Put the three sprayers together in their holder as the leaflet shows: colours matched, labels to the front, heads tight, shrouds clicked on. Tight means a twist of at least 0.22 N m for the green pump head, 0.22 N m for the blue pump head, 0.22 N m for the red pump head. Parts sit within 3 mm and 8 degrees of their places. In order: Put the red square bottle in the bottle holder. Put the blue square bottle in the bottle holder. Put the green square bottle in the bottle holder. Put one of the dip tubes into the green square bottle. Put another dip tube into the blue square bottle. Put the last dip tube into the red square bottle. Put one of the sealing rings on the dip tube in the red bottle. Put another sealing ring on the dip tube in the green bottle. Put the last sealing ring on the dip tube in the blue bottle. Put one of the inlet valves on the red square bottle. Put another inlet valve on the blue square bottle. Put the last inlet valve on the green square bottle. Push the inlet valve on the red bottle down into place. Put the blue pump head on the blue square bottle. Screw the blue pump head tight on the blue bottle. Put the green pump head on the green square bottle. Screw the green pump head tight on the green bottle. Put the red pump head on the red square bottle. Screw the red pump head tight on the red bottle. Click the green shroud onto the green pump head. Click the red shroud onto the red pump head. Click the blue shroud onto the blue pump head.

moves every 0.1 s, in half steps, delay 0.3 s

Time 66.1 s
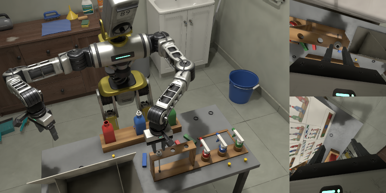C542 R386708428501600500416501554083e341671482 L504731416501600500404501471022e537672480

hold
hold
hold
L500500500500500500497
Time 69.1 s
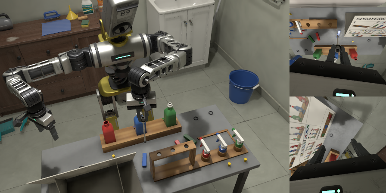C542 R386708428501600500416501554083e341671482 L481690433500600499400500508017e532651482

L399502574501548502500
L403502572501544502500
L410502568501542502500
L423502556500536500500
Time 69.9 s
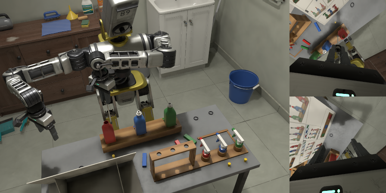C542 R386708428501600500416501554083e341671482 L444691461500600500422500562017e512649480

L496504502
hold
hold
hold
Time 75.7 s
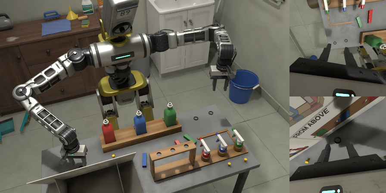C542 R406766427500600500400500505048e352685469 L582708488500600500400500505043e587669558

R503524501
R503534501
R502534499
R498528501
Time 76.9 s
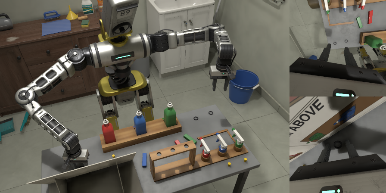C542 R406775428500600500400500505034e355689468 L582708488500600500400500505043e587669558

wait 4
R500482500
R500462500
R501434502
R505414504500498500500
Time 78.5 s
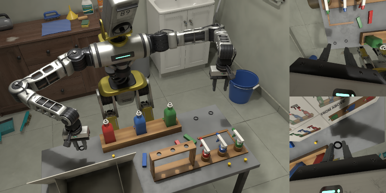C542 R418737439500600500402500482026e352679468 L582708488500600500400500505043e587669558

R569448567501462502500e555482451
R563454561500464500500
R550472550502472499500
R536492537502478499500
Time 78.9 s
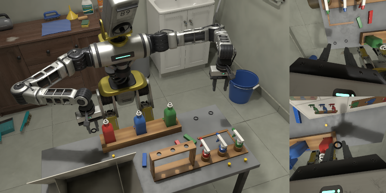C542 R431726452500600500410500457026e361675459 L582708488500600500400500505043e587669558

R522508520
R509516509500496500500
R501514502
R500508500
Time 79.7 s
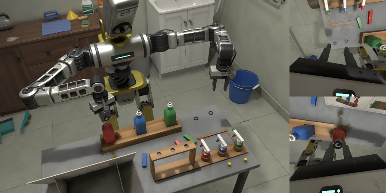C542 R442724462500600500420500440026e370676453 L582708488500600500400500505043e587669558

R490516510
R490518510
R494518506
R497518504
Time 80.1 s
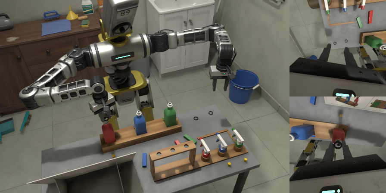C542 R440726464500600500420500440026e369676454 L582708488500600500400500505043e587669558

R501516502
R500514500
R500512500
R500508500
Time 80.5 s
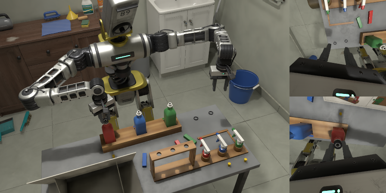C542 R440729464500600500420500440026e369678454 L582708488500600500400500505043e587669558

hold
hold
R500500500
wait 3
R500500500500500500516 L501516506
R500498500 L501536515500498500504
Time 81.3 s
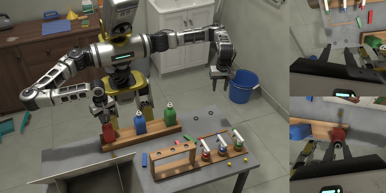C542 R440731464500600500420500440026e368679454 L582708488500600500400500505043e587669558

R500484500 L502562529500494500500
R496464497500502500500 L501582536500492500500
R478450485500512500500 L503596542500492500500
R456446470500524500500 L503604546500492500500
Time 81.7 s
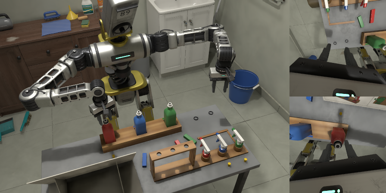C542 R440730464500600500420500440042e368678454 L582715491500600500400500503047e587671562

R430456452500538500500 L504608548500492500500
R412468439500550500500 L504608548498490501500
R402474433500556500500 L503606546498490501500
R401476431500556500500 L502600545500492500504
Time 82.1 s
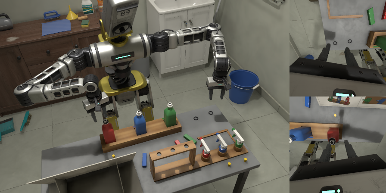C542 R431719458500600500411500454042e359674461 L583737501500600501400500497047e585674572

R401476431500554500500 L502586538500494500500
R402478433501554502500 L503568530500494500500
R406478437501552502500 L501544522500496500497
R415480442499548503500 L501526513500498500500
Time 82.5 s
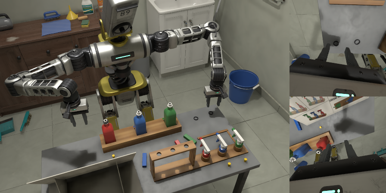C542 R407713442501600500400501499042e346672475 L583760511500600500401500490051e583674576

R429482450498540501500 L501514506500498500500
R444486460498532501500 L501508502
R462490473498522501500 L500504500
R477496483500512500500
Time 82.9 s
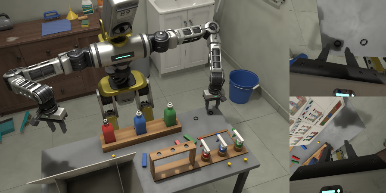C542 R391709432501600500404501528042e342672482 L584766513500600500401500488048e584674575

R489498492500506500500
hold
hold
hold
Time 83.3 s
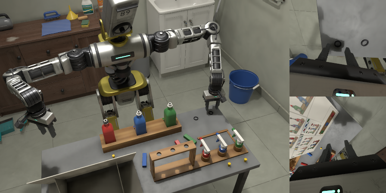C542 R385708428501600500408501539042e342672482 L584766513500600500401500488048e584674575

L499510503
L499522503
L498534501
L500536500
L500528500
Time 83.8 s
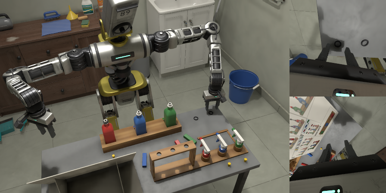C542 R386708428501600500408501539042e342672482 L583768514500600500401500488048e584674574

L501518502
L500508500
hold
hold
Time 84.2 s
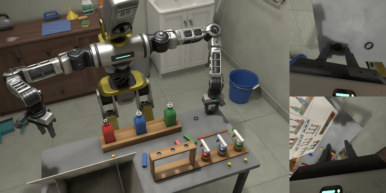C542 R386708428501600500408501539042e342672482 L583774514500600500401500488048e585675571

L500500500500500500476
hold
hold
hold
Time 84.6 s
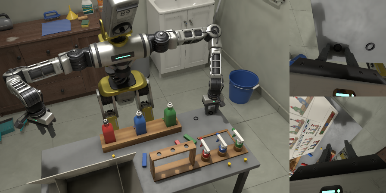C542 R386708428501600500408501539042e342672482 L583775514500600500401500488031e585675571

hold
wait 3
L497484499
L491466496500502500500
L469450485500512500500
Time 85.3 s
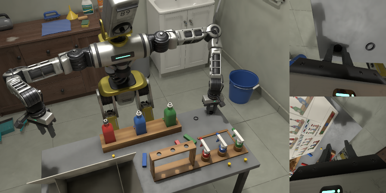C542 R386708428501600500408501539042e342672482 L583775514500600500401500488026e585675570

L446444477500522500500
L430434468500528500500
L421428464500532500500
L416426464500532500500
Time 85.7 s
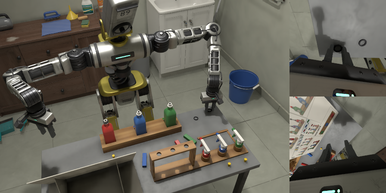C542 R386708428501600500408501539042e342672482 L577765511500600500400500496026e584674573

L416426464500532500500
L416426464501532502500
L416426464501534502500
Re500502500 L416426464500534500500e510480419
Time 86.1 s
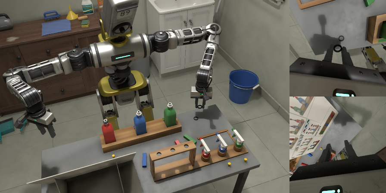C542 R386708428501600500408501539042e342672482 L557747503500600500403501523026e586674568

L416426464500532500500e505468410
Re498504501 L418424463500532500500e498462401
L416428464501532502500
L419430465501532502500
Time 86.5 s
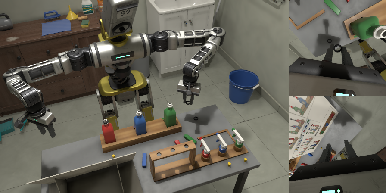C542 R386708428501600500408501539042e342672482 L542733496501600499410501543026e588671551

L425442468501530502500
L444482476500522500500
L464520484498514501500
Re498490501 L483532494e495508482
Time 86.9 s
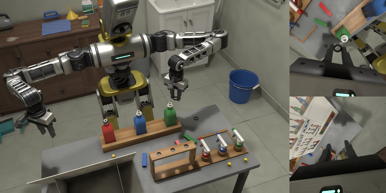C542 R386708428501600500408501539042e342672482 L525718489500600500422500563026e584663529

L495526498
L500514500500500500500
L500508500
hold
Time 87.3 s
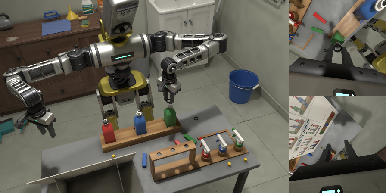C542 R386708428501600500408501539042e342671482 L520723487500600499426500568026e582664523

L500502500
hold
hold
L506508506
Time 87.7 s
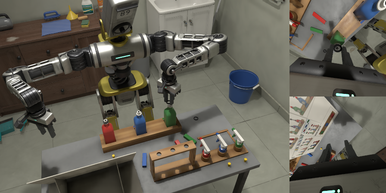C542 R386708428501600500408501539042e342671482 L520724487500600500427500568026e582664523

L509514513
L509518511
L506518506
L503516501
L500514500
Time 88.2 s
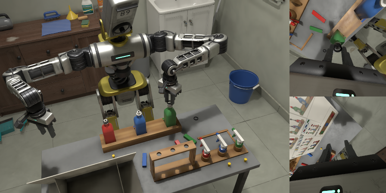C542 R386708428501600500408501539042e342671482 L521726489500600500426500568026e583666525

L500514500
L500514500
hold
hold
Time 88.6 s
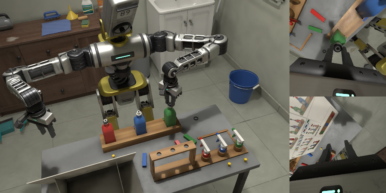C542 R386708428501600500408501539042e342671482 L521730489500600500427500568026e583667525

L500502500
hold
L500502500500500500516
hold
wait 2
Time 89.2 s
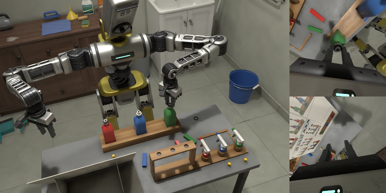C542 R386708428501600500408501539042e342671482 L521731489500600500426500568028e583668525

L500498500
L500484500
L503466501
L518452508500494500500
L538456515500484500505
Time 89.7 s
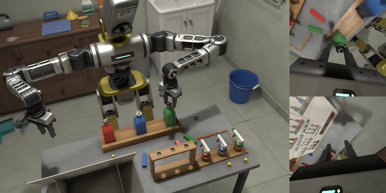C542 R386708428501600500408501539042e342671482 L521729489500600500426500568042e583667525

L564498524500476500500
L582546533500470500500
L589572538500466500500
L588576536500466500500
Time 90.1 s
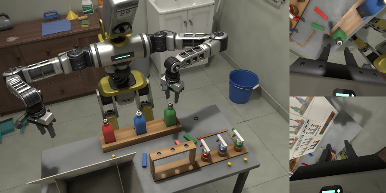C542 R386708428501600500408501539042e342671482 L529723492500600499420500560047e586666536

L586576535502466499500
L583580534502468499504
L570588528500474500500
L553594521499480498500
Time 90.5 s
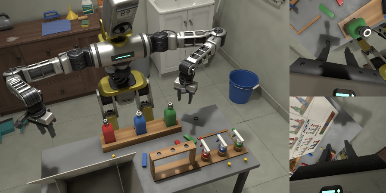C542 R386708428501600500408501539042e342671482 L546737498499600500409500541047e587673559

L530588513499488498497
L513572507
L504548500500498500500
L502530499
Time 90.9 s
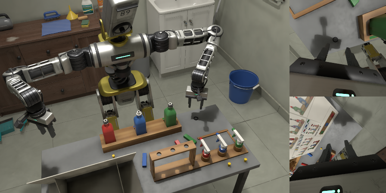C542 R386708428501600500408501539042e342671482 L560758504500600500403500523051e586675565

L500516500
L498508501
hold
hold
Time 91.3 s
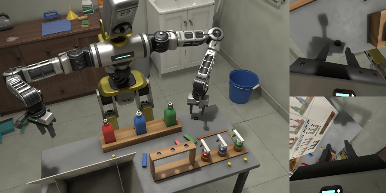C542 R386708428501600500408501539042e342671482 L560766504500600500403500523048e587677562

hold
L500510500
L500522500
L500532500e505502479
L500534500
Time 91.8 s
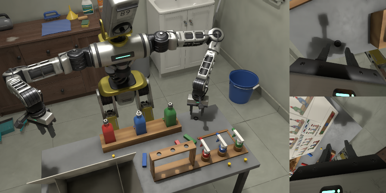C542 R386708428501600500408501539042e342671482 L560766504500600500403500523048e587677561

L499528498
L498520501
L500508500
hold
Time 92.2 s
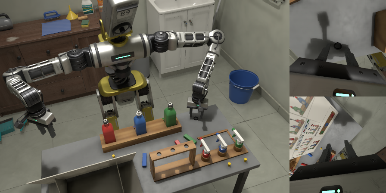C542 R386708428501600500408501539042e342671482 L560774504500600500403500523048e587678557

hold
L500500500500500500476
hold
hold
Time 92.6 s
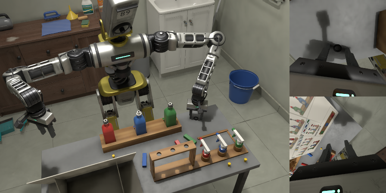C542 R386708428501600500408501539042e342671482 L560775504500600500403500523048e587678556

hold
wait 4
L500484500
L498464496
L487448480500506500500
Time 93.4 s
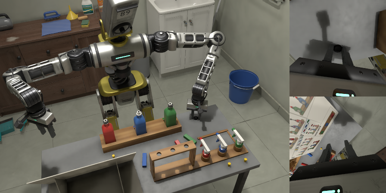C542 R386708428501600500408501539042e342671482 L560775504500600500403500523026e587678556

L472440458500512500500
L456442433500518500500
L446448418500522500500
L442454411500524500500
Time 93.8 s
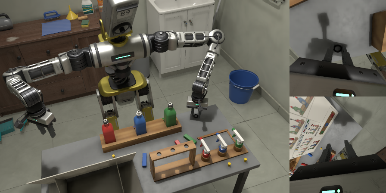C542 R386708428501600500408501539042e342671482 L558767501500600500403500525026e587677556

L440454412500524500500e487486393
L436452417500526500500
L432448421500526500500
L422448433500528500500
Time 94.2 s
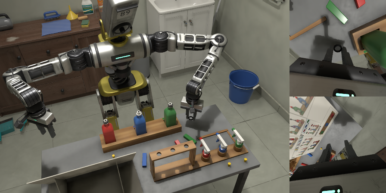C542 R386708428501600500408501539042e342671482 L547755484500600500409500541026e586675536

L414446447498528501500
L406446465498528501500e457474421
L401446482500528500500e456470428
L397446500500528500500e453470435
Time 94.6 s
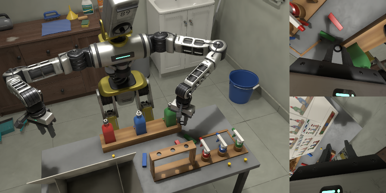C542 R386708428501600500408501539042e342671482 L531744468500600500419500558026e579672516

L396450514500528500500
L399452524500526500500
L399452528501524502500
L402454529501524502500
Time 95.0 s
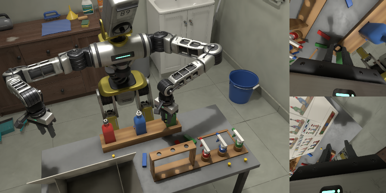C542 R386708428501600500408501539042e342671482 L509733466500600500433500574026e569665501

L408462528500522500500
L427480524500518500500
L448498517500512500500e459488475
L473510508499506503500
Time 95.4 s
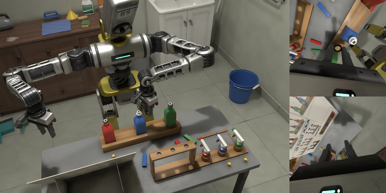C542 R386708428501600500408501539042e342671482 L488723472500600500447500585026e555660490

L489516501
L498514501
L500508500
hold
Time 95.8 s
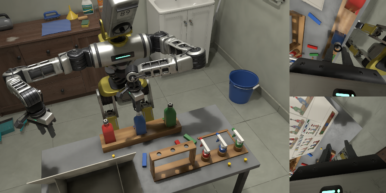C542 R386708428501600500408501539042e342671482 L478722475500600499454501589026e549660487

hold
hold
L509508504
L516514507
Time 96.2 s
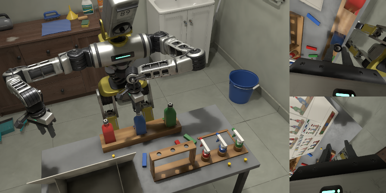C542 R386708428501600500408501539042e342671482 L478724475500600499454500589026e549660487

L515518506
L509518504
L504516503
L500516500
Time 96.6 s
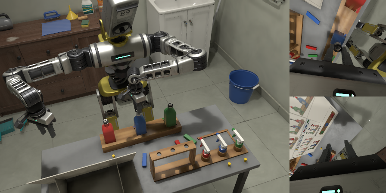C542 R386708428501600500408501539042e342671482 L481726476499600499454500589026e552662488

L500516500
L500514500
L500508500
hold
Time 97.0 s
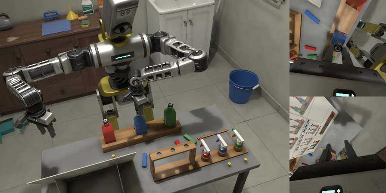C542 R386708428501600500408501539042e342671482 L481730476499600500454500589026e552664488

hold
hold
R515514503 L500502500502500499516
R532530508 L500498500
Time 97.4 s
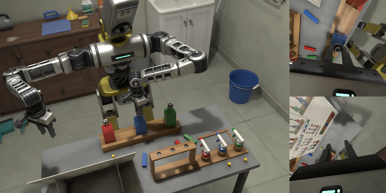C542 R386708428501600500408501539042e342671482 L481731476499600499454500589026e552664487

R552550512 L500486500
R570564516501500502503 L504468500
R583576518 L524452503
R589582520500500500496 L550446507
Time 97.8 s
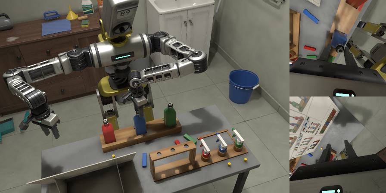C542 R392714429501600500408501539042e343672481 L481730476500600500454500589042e552664487

R592584522 L581458510
R592584522e546522447 L603474512
R592584522 L612484513e585498592
R591582521 L615486514
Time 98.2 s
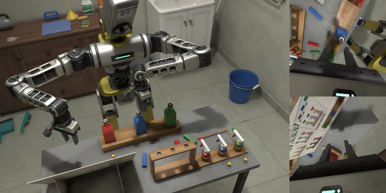C542 R410731433500600500408500539041e349677471 L491720478500600500454500589042e561659495

R589582522 L613486515
R587582521500498500503 L613486515
R576570518 L614486512
R563558515497500499495 L614486512
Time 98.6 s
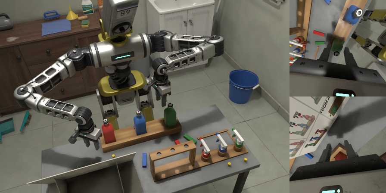C542 R430749438500600501408499539041e362684459 L515716480499600500454500589042e578661516

R543540511 L613484515501500497500
R526524506500500500500 L613484515
R513512502 L614484512
R507506501 L614486512
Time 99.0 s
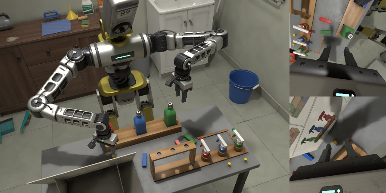C542 R444762441499600500408499539039e375692454 L540713483500600500454500589042e586665538

R503502501 L610486513
L603486512
R500500500 L588488511
L571492509
